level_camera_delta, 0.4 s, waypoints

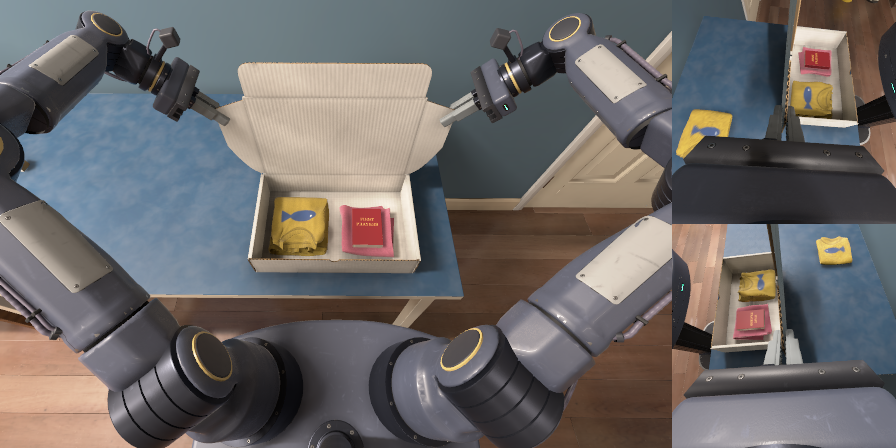R 233 468 524, -71 70 0, 1 0 100, 5. L -238 469 527, 71 71 0, 0 0 -100, 5. Base. Head 0 60. Camera 737, 0 87 49, 100 0 0

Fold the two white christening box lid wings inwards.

R498500491500517499502 L502500491500483499502 B500500500
